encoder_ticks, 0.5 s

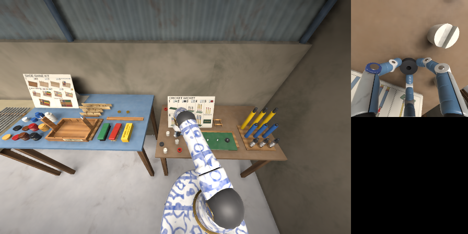R joints -21 79 -12 62 18 41 -85, 615 144 16, 0 0 -100, 0 100 0, 37, tips 0 -28 147, 22 12 147, -23 13 147. Torso joints 576. Base. Camera 18 153 918, 66 2 -75, 2 -100 0
1814,2941,1917,2753,2250,2515,1075,37,0,-28,147,22,12,147,-23,13,147,576,0,0,2048

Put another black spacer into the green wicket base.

1813,2912,1916,2778,2246,2519,1074,18,0,-4,136,-7,-4,129,6,-3,129,576,0,0,2048
